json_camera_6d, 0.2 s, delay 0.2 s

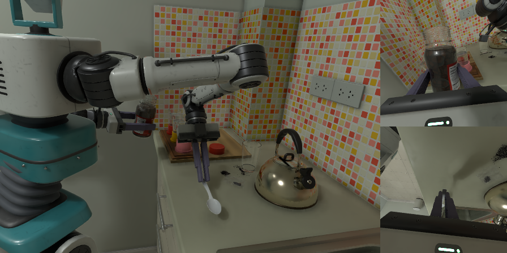R 41 154 748, 11 94 -33, 98 -5 19, 9. L -164 -19 997, 86 4 50, 43 48 -76, 76. Base. Camera 437, 5 -95 -32
{"right": {"position": [0.041, 0.154, 0.748], "rotation": [-0.163, 0.340, 0.926, 0.980, -0.049, 0.191], "gripper": 0.009}, "left": {"position": [-0.164, -0.019, 0.997], "rotation": [0.273, -0.874, -0.402, 0.426, 0.484, -0.764], "gripper": 0.076}, "base": [0.000, 0.000, 0.000]}

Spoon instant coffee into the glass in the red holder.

{"right": {"position": [0.066, 0.081, 0.799], "rotation": [0.141, 0.181, 0.973, 0.990, 0.002, -0.144], "gripper": 0.000}, "left": {"position": [-0.176, -0.045, 1.031], "rotation": [0.545, -0.696, -0.466, 0.463, 0.714, -0.525], "gripper": 0.066}, "base": [0.000, 0.000, 0.000]}
